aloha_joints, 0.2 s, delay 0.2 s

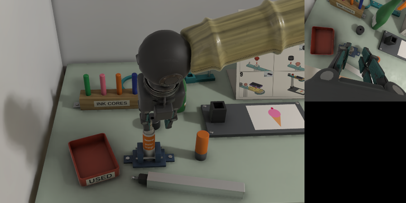R joints 112 16 69 95 83 76 -86, 821 65 150, 42 -14 -90, -26 -96 2, 34. Torso joints 425. Camera 277 315 663, 72 -32 -62, -40 -92 0
[1.957, 0.288, 1.201, 1.661, 1.454, 1.327, -1.504, 0.30, 0.425]

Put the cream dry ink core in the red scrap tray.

[1.964, 0.254, 1.184, 1.667, 1.391, 1.324, -1.391, 0.30, 0.425]
